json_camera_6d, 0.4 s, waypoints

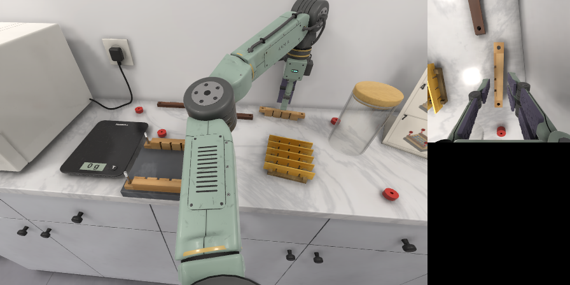R 235 -136 664, 0 73 68, 27 -65 71, 33. Base. Head 9 43. Camera 412, 0 -73 -68
{"arm": {"position": [0.235, -0.136, 0.664], "rotation": [-0.962, -0.187, 0.199, 0.273, -0.653, 0.707], "gripper": 0.033}, "base": [0.000, 0.000, 0.000], "head": [0.149, 0.746]}

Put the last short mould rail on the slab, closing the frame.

{"arm": {"position": [0.236, -0.111, 0.688], "rotation": [-0.962, -0.187, 0.199, 0.273, -0.653, 0.706], "gripper": 0.033}, "base": [0.000, 0.000, 0.000], "head": [0.149, 0.746]}
